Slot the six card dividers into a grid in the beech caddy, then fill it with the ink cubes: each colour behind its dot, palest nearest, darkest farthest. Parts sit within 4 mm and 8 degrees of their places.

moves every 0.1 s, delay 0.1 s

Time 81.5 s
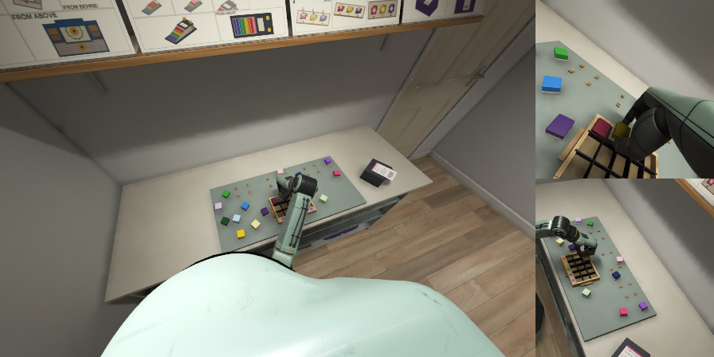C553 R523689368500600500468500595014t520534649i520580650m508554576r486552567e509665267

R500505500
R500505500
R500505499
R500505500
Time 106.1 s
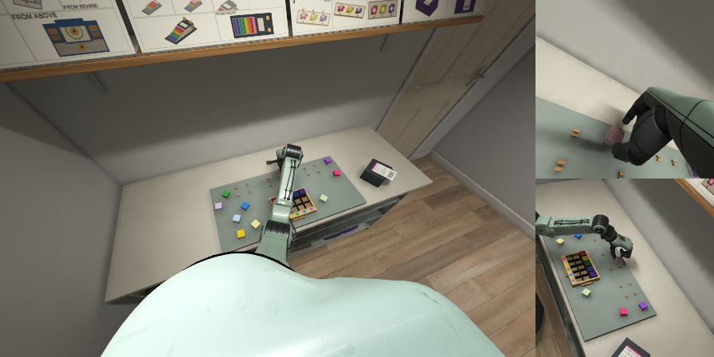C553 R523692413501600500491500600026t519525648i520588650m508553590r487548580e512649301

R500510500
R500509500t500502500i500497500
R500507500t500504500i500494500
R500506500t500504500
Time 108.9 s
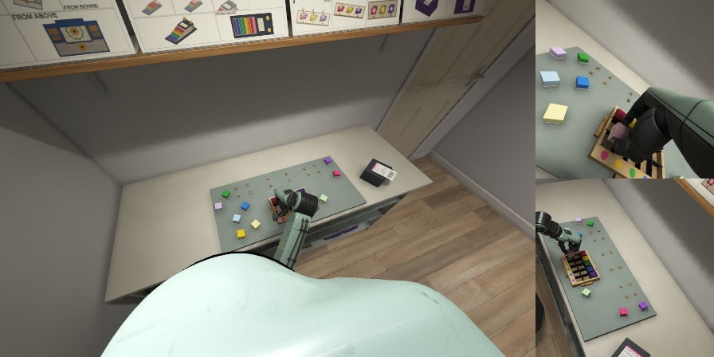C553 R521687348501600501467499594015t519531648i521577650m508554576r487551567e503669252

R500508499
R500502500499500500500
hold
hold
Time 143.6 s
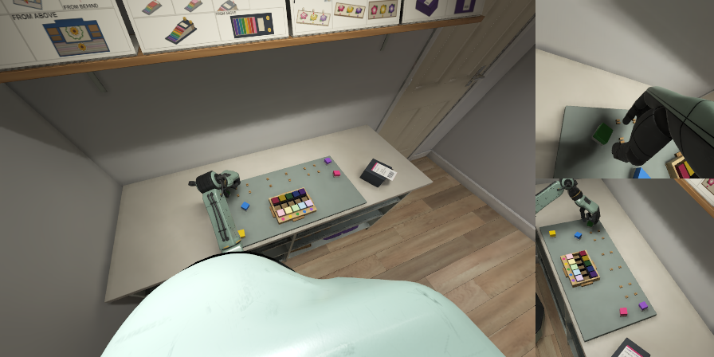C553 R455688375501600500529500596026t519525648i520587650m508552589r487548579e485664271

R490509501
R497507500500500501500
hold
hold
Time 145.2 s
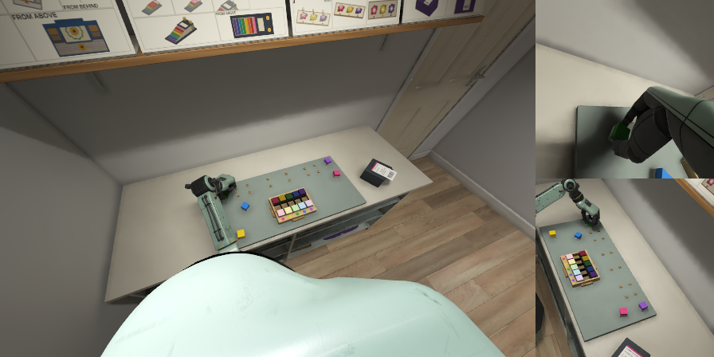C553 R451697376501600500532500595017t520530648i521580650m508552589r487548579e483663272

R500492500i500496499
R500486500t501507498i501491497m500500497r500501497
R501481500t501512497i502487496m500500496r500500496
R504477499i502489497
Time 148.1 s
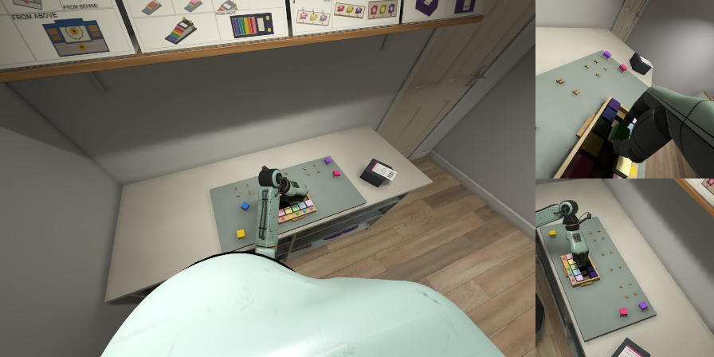C553 R535688362500600500595500532016t520531648i521577649m508554576r486552568e501665270

R502503501
R501505500500499500500
R500505500
R500505500
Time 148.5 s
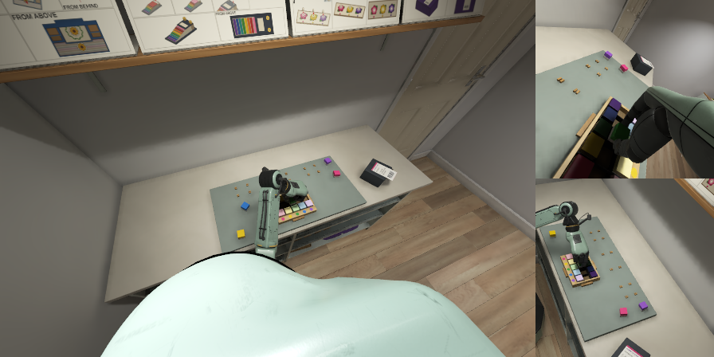C553 R535690362501600500594499534016t520531648i521577649m508554576r486552568e501665269

R500505500
R500505500
R500504500
R500504500
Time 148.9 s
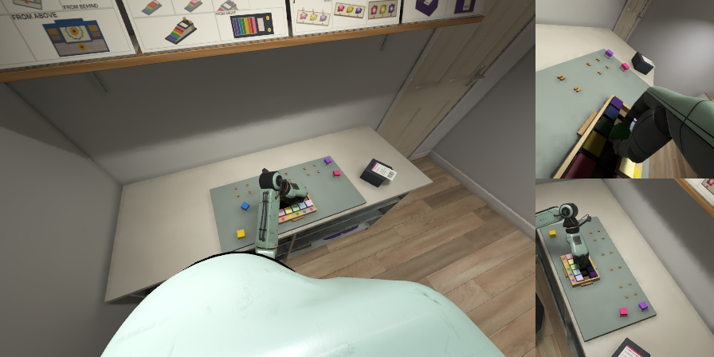C553 R535692362501600500594499534016t520531648i521577649m508554576r486552568e501666268

R500505500t501509498i501492498
R500505500t500503500i500497500
R500505500t500499500i500501500
hold
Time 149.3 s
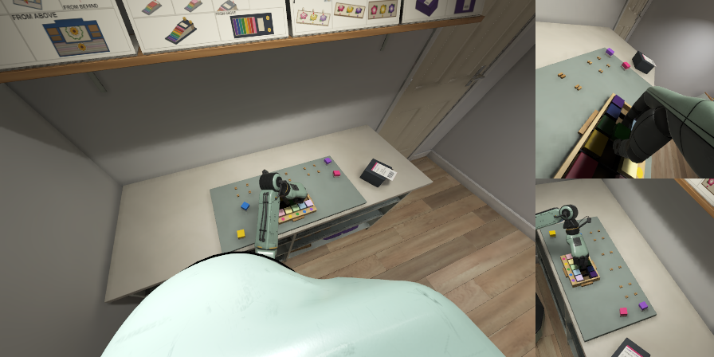C553 R535694362501600500594499534017t519531648i520578650m508554576r486552568e501666268

Rt500499500
Rt500499500i500501500
Rt500497500i499503500
Rt500496500i499504500
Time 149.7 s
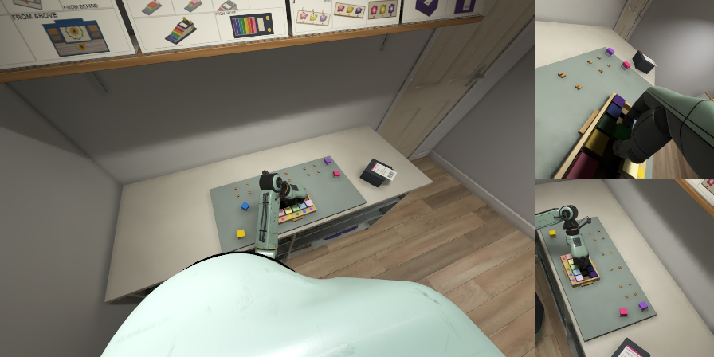C553 R535695362501600500594499534019t519529648i520579650m508554576r486552568e501666267

R500498500t500498500m500499502r500499502
R500494500i499503500m500499506r500498506
R500488500m500500507
R500483500i500502500m500500507r501499507
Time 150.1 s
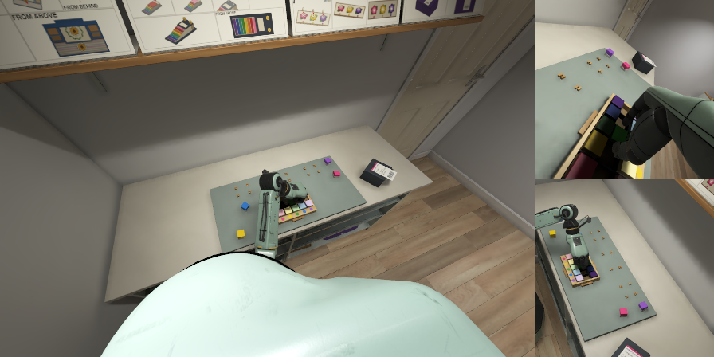C553 R535693362501600500594499534023t519526648i520584650m508553580r486550571e501666268

R500482500m500501505r501499506
R500486500m500500503r501499505
R500491500m500500503r500499503
R500495500
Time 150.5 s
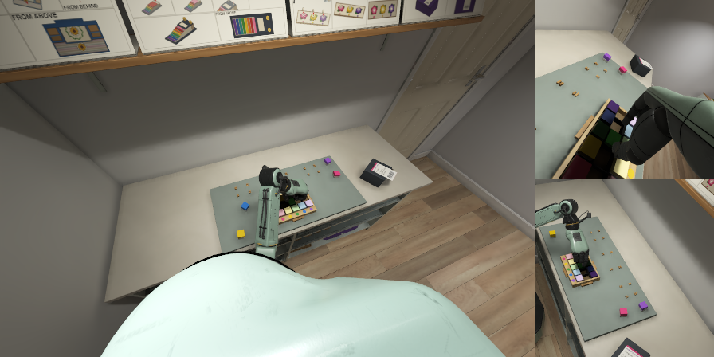C553 R535686362501600500594499534024t519526648i520585650m508554586r487549578e501665270

Rm499500502
Rm499500502
hold
Rm500499502
Re500503501
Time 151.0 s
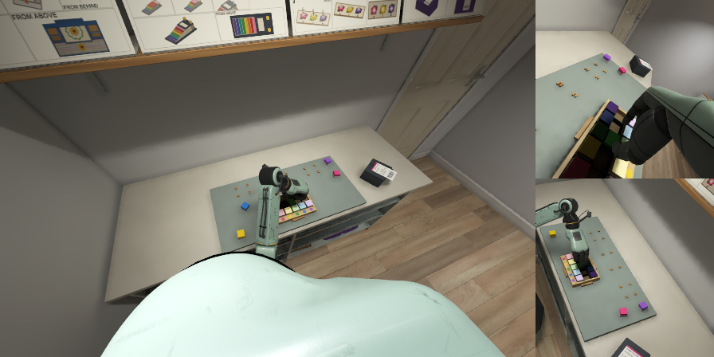C553 R535685362501600500594499534024t519526648i520586650m508553589r487549579e501665271

R500499500e500508503
Re500512506
R500499500e501513507
Re501513507
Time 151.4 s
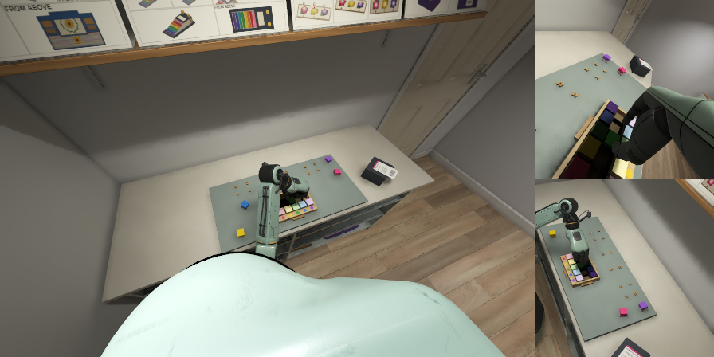C553 R535681362501600500594499534024t519526648i520586650m508552590r487549579e501664272

R500500500e501512507
Re500510506
R500500500
hold
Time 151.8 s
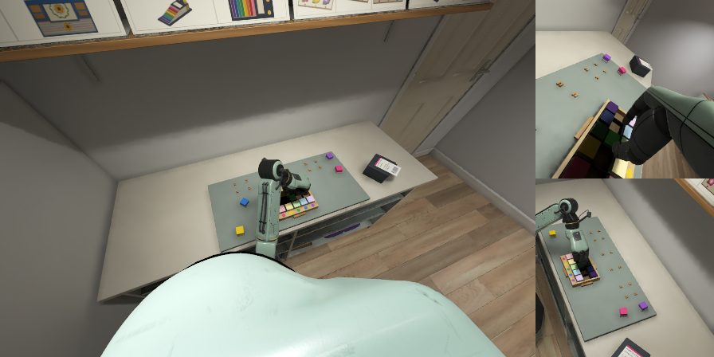C553 R535675362501600500594499534024t519526648i520586650m508552590r487549579e502663275

hold
hold
R506501504500497500500t500499500i499502500
R513501509500494500500
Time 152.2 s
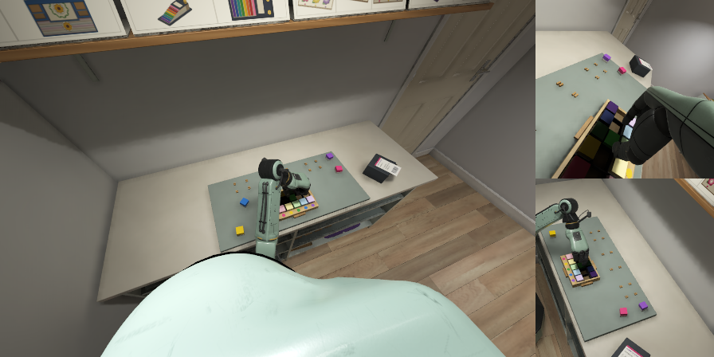C553 R536675363501600500594499535024t519526648i520586650m508552590r487549579e502663275

R520501515500490500500
R526501519500486500500
R531501522500484500500
R535501524501482500500
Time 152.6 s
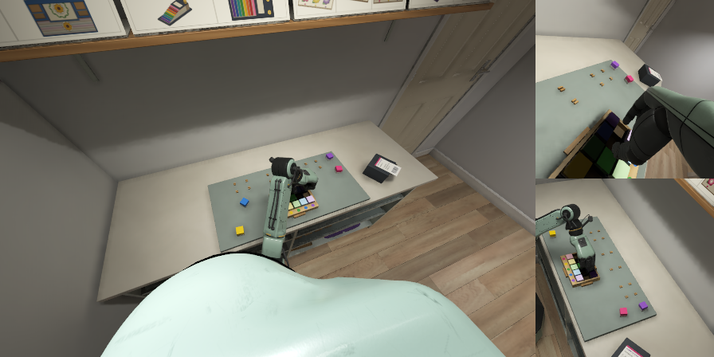C553 R545676370501600499586500550025t519526648i519587650m508552590r487549579e505662278

R536502525501481500500
R535501525501482500500
R535501525501482500500
R535501525501481500500
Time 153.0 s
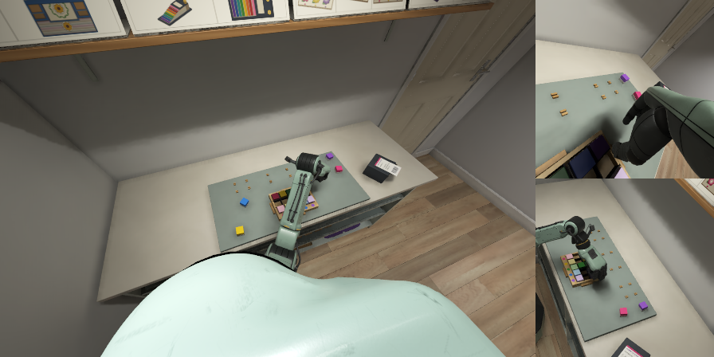C553 R561677381500600499569501572025t519526648i519587650m508552590r487549579e514659284

R536501525501481499500
R536501525502482499500
R536501525502482500500
R535501525501482500500
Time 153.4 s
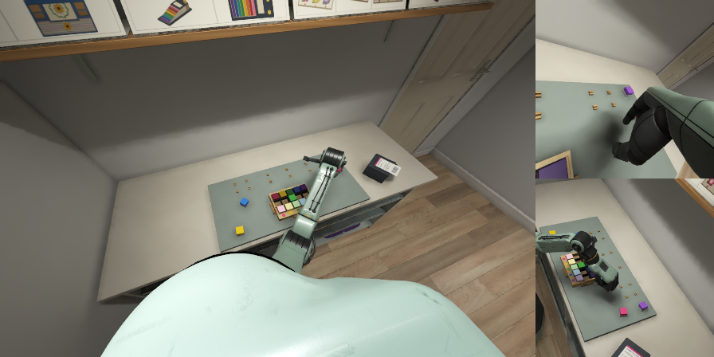C553 R577677392501600499546500589025t519526648i519587650m508552590r487549579e526652292

R533501523501483500500
R531501521501484500500
R527500519501486500500
R523500517501488500500
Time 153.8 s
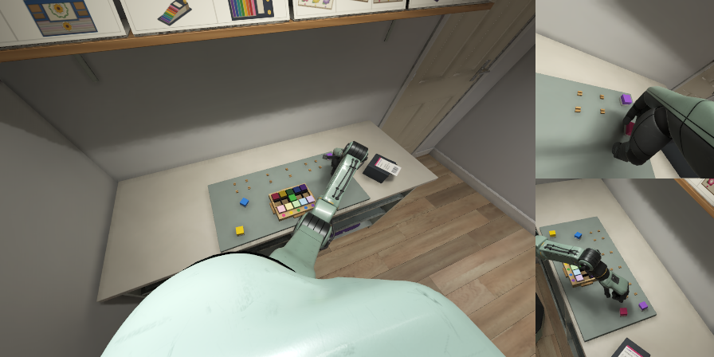C553 R591678402500600499522501598025t519526648i519587650m508552590r487549579e539639301

R521500516501489499500
R519501514501490499500
R516502512501491500500
R513503509501493500500
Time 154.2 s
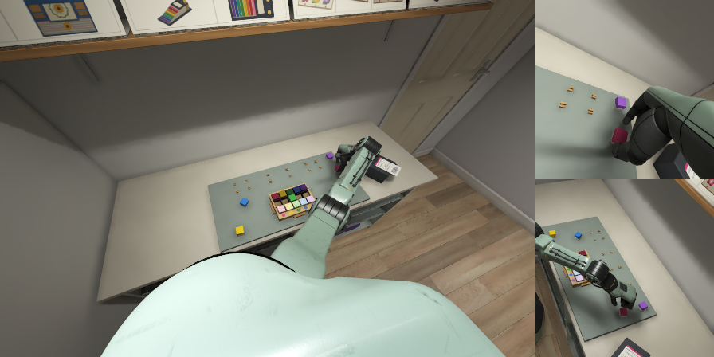C553 R600679408500600499506501600025t519526648i519587650m508552590r487549579e550625309

R508506506501496500500
R504509503
hold
hold
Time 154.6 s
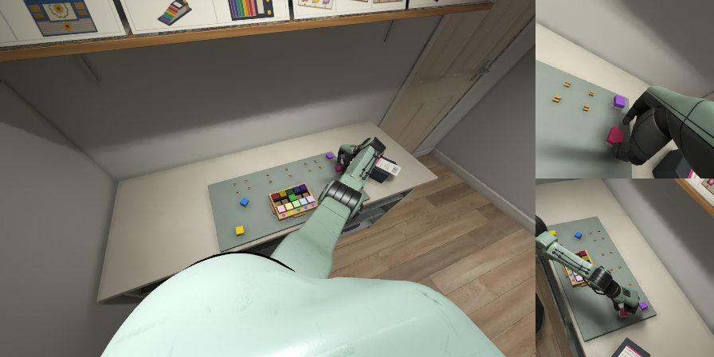C553 R603682411500600500500500600025t519526648i519587650m508552590r487549579e555613313

R499501500
R499505500500499499500
R500509499
R500510499
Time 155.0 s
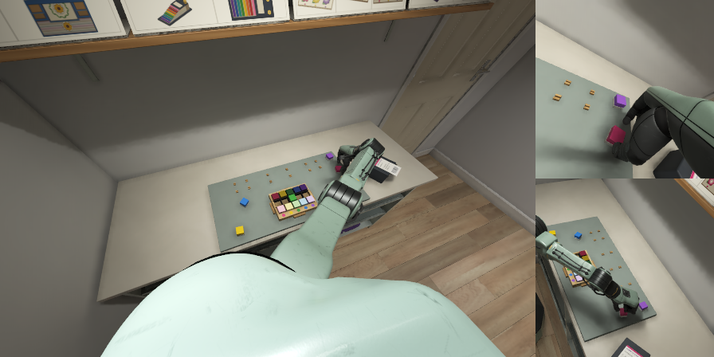C553 R603683411501600500499500600025t519526648i519587650m508552590r487549579e555613313

R500509499t500501500i500498500
R500507500t500505500i500495500
R500505500
Ri500495500
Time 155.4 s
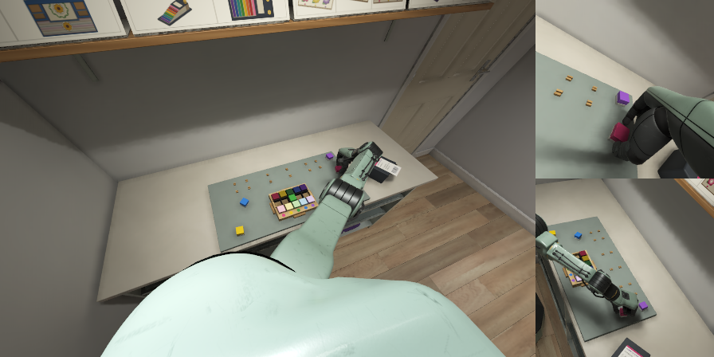C553 R603687410501600500499500600022t519528648i520585650m508552590r487549579e556611314

R500501500t500503500i500495500
Rt500503500i500495500
R500499500500499500500t500503500i501495500
R500496500t500501500i500498500
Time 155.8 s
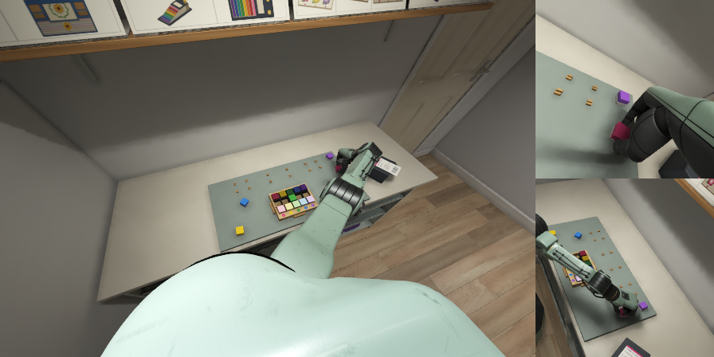C553 R603687410501600500499500600016t519531649i520580650m508552590r487549579e556611314

R500492500t501505499i501493498m500500498r500500499
R499486500t501510498i501489497m500500496r500500496
R499481499t501512497i502488497
R495477497t501514497i502488497m500500496r500500496
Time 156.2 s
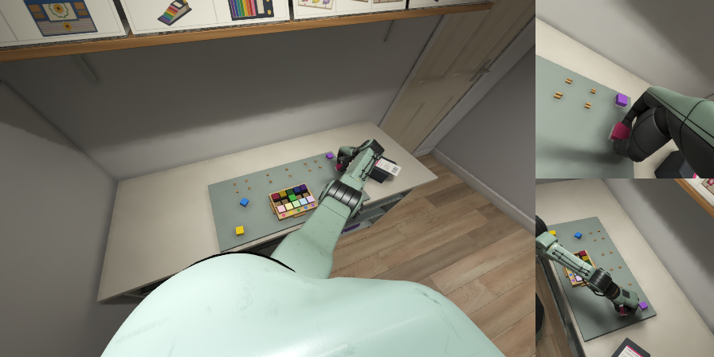C553 R603683410501600500499500600015t519532649i520578650m508552587r487549577e555613313

R490477493500499500500m500500496r500500497
R482484489500498500500t501513497m500500496r500500497
R475493485500497500500m500500496r500501497
R471499482500497501500
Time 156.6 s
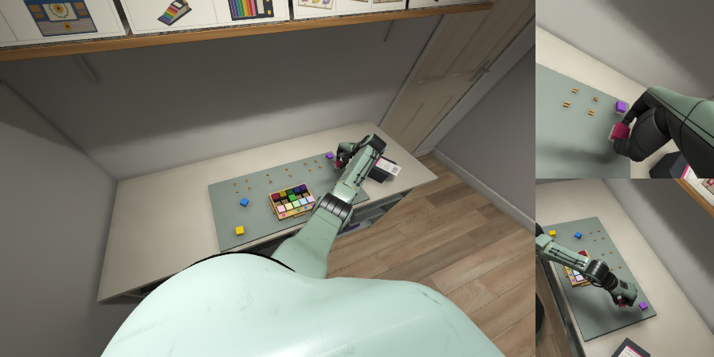C553 R598675407502600501497499600014t519532648i521578650m508552582r487549573e551623309

R467500480499496501500m500500496r500501497
R464501478499496501500
R461501476499496501500m500501497r500501497
R458502474499495501500
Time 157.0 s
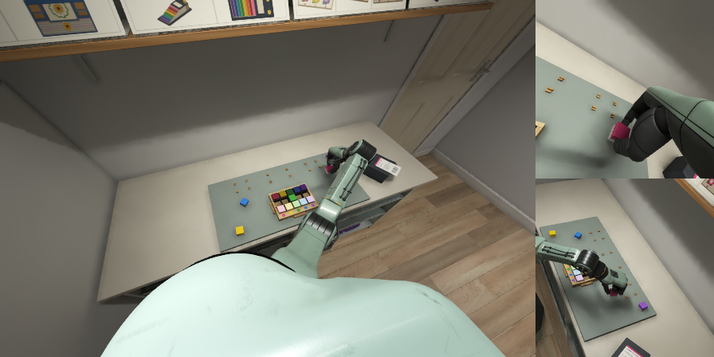C553 R583674397502600501492499600014t519532648i521578650m508552578r487550570e542638301

R456501473499494501500
R455501472499495501500m500501499r500501499
R455501473499495501500
R455502473499495501500
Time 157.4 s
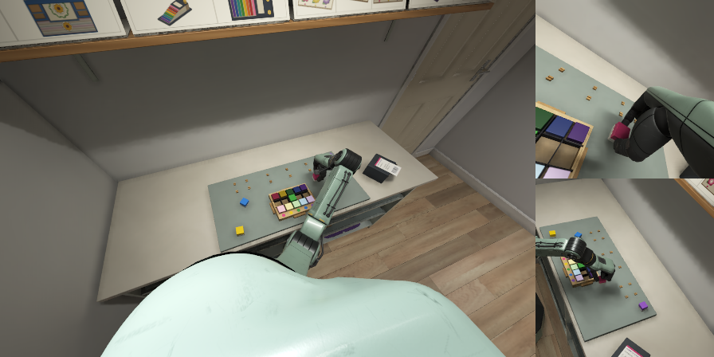C553 R564675385501600501484499599015t519532648i521578650m508554576r487551568e531650291

R456501473499495501500
R456501473499495501500
R456501472499494501500
R455501472499494501500
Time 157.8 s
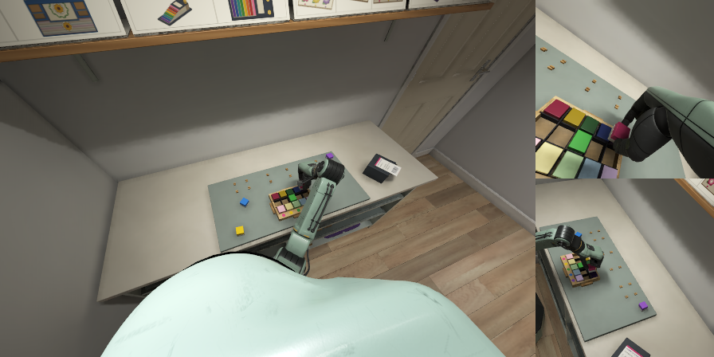C553 R545675373501600501477500597015t519532648i521578650m508554576r487552567e521659280

R455501473499495501500
R457501474499495501500
R461502476499495501500
R467504480500496501500
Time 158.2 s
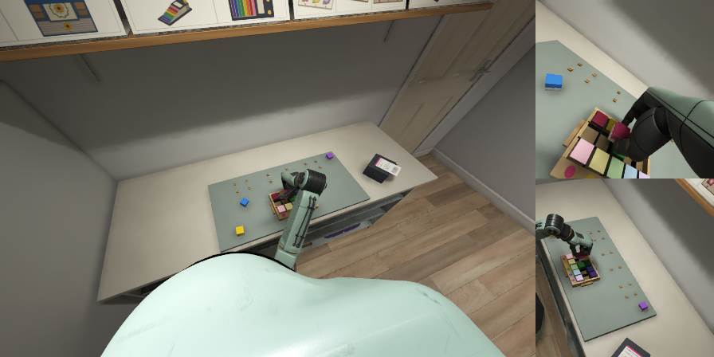C553 R526675361501600501470500595015t519532648i521578650m508554576r487552567e511665269

R478508487
R490511494499499501500
R497508498
hold
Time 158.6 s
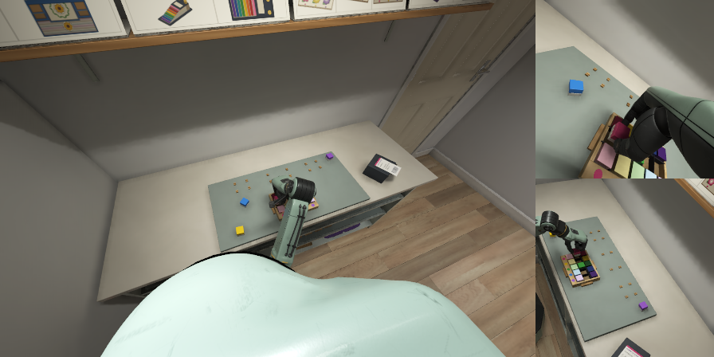C553 R518678356501600500467500595015t519532648i521578650m508554576r487552567e506667262

R500500500
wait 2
R500501500
R500503500500502500500t502513497
R500505500
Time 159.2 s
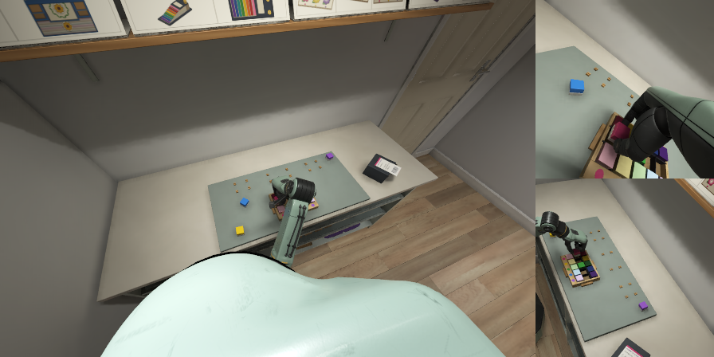C553 R517679356500600500467500594015t519532648i521578650m508554576r487552567e506667261

R500505500
R500505500
R500505500
R500504500
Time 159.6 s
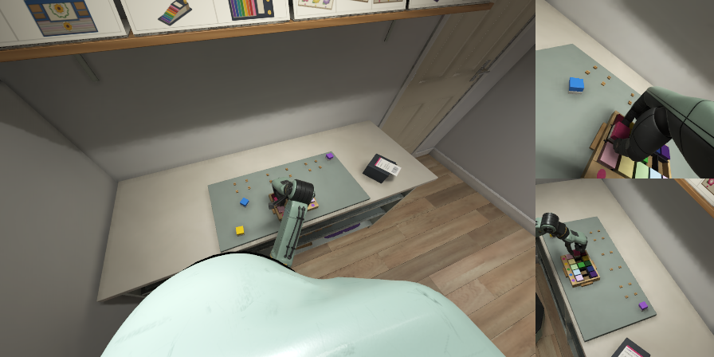C553 R518681356500600500469500595015t520532649i521578650m508554576r487552567e506667260

R500504499
hold
R500500500
hold
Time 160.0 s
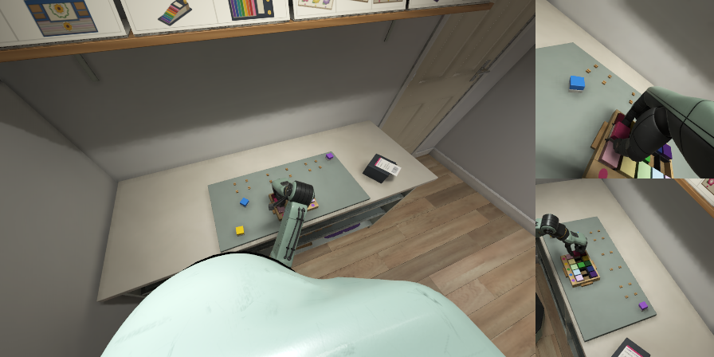C553 R518682356500600500469500595015t520532649i521578650m508554576r487552567e505667259

hold
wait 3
R500499500t502512497i501489497
R500498500t501505499i501495499
R500498500t500499500i501500500
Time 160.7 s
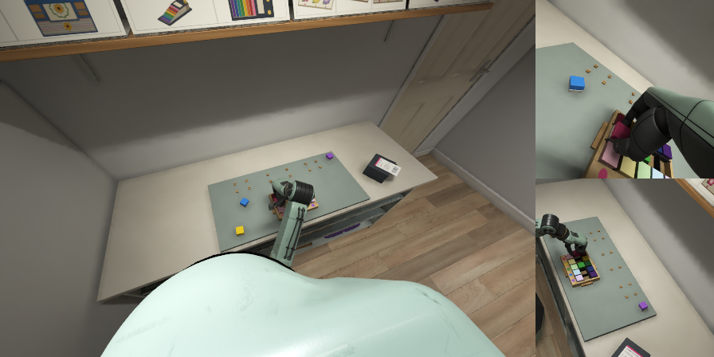C553 R518682356500600500469500595015t520532648i521578650m508554576r487552567e505667259

Ri500501500
Rt500499500
Ri500501500
Rt500498500i500502500
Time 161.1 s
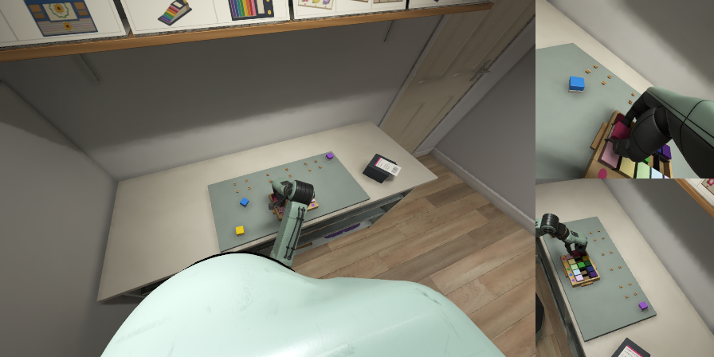C553 R518682356500600500469500595018t520531649i521580650m508554576r487552567e505667259

R499499500t499495500i499505500m500499502r500499502
R497494498m500499506r500498506
R492489496t499500500i500501500m500498509r500497508
R480490492500501500500t500498500i500503500m500499509r500498508
